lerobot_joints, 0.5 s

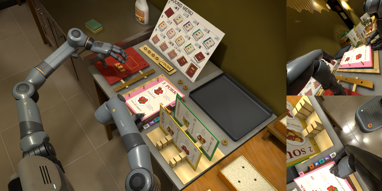R joints 113 7 -81 69 -106 83 60, 525 232 52, 92 27 -30, -19 -38 -91, 1, tips 17 39 123, 24 57 125, 6 54 125, -13 53 121. L joints 6 100 -8 62 -16 71 101, 535 530 145, 37 -32 -87, -65 58 -49, 96, tips 17 13 122, 29 -106 123, 6 -107 125, -18 -107 121. Torso joints 450. Base. Camera 222 -327 1042, 30 53 -79, 87 -49 -1
{"right_j1.pos": 113.4, "right_j2.pos": 6.7, "right_j3.pos": -80.8, "right_j4.pos": 68.8, "right_j5.pos": -106.3, "right_j6.pos": 83.0, "right_j7.pos": 60.1, "right_grip.pos": 1, "right_thumb_x.pos": 16.9, "right_thumb_y.pos": 38.6, "right_thumb_z.pos": 123.1, "right_index_x.pos": 24.4, "right_index_y.pos": 57.3, "right_index_z.pos": 125.0, "right_middle_x.pos": 5.6, "right_middle_y.pos": 54.2, "right_middle_z.pos": 124.9, "right_ring_x.pos": -13.1, "right_ring_y.pos": 53.2, "right_ring_z.pos": 120.8, "left_j1.pos": 6.0, "left_j2.pos": 99.5, "left_j3.pos": -8.3, "left_j4.pos": 62.1, "left_j5.pos": -16.4, "left_j6.pos": 71.0, "left_j7.pos": 100.8, "left_grip.pos": 100, "left_thumb_x.pos": 16.9, "left_thumb_y.pos": 12.6, "left_thumb_z.pos": 122.0, "left_index_x.pos": 29.1, "left_index_y.pos": -106.0, "left_index_z.pos": 123.5, "left_middle_x.pos": 5.6, "left_middle_y.pos": -106.9, "left_middle_z.pos": 124.6, "left_ring_x.pos": -18.0, "left_ring_y.pos": -107.0, "left_ring_z.pos": 121.0, "t1.pos": 449.8, "forward.pos": 0.0, "left.pos": 0.0, "turn_left.pos": 0.0}

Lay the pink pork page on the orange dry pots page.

{"right_j1.pos": 115.6, "right_j2.pos": 16.8, "right_j3.pos": -80.0, "right_j4.pos": 87.6, "right_j5.pos": -105.5, "right_j6.pos": 87.1, "right_j7.pos": 65.2, "right_grip.pos": 8, "right_thumb_x.pos": 16.9, "right_thumb_y.pos": 35.2, "right_thumb_z.pos": 122.2, "right_index_x.pos": 24.5, "right_index_y.pos": 61.3, "right_index_z.pos": 124.1, "right_middle_x.pos": 5.6, "right_middle_y.pos": 59.0, "right_middle_z.pos": 124.6, "right_ring_x.pos": -13.2, "right_ring_y.pos": 57.2, "right_ring_z.pos": 120.8, "left_j1.pos": 6.0, "left_j2.pos": 99.5, "left_j3.pos": -8.3, "left_j4.pos": 62.2, "left_j5.pos": -16.4, "left_j6.pos": 71.0, "left_j7.pos": 100.9, "left_grip.pos": 100, "left_thumb_x.pos": 16.8, "left_thumb_y.pos": 12.6, "left_thumb_z.pos": 122.0, "left_index_x.pos": 29.1, "left_index_y.pos": -106.0, "left_index_z.pos": 123.5, "left_middle_x.pos": 5.6, "left_middle_y.pos": -106.9, "left_middle_z.pos": 124.6, "left_ring_x.pos": -18.0, "left_ring_y.pos": -107.0, "left_ring_z.pos": 121.0, "t1.pos": 449.9, "forward.pos": 0.0, "left.pos": 0.0, "turn_left.pos": 0.0}
